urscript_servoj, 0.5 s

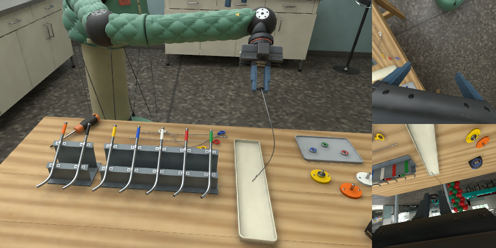R joints 84 31 -76 63 30 -93 84, 1097 -402 239, 41 -65 -64, 84 54 0, 21. L joints 107 18 -88 84 -75 98 -113, 814 -66 384, 0 0 -100, 0 100 0, 110. Torso joints 638. Camera 1365 -1078 568, -51 67 -54, 79 62 2
servoj([1.4683, 0.5338, -1.3266, 1.0926, 0.5164, -1.6242, 1.4595]) # right
rq_move(207) # right
servoj([1.8615, 0.3181, -1.5404, 1.4676, -1.3165, 1.7142, -1.9699]) # left
rq_move(0) # left
set_torso([0.638])

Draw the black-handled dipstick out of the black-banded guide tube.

rq_move(254) # right
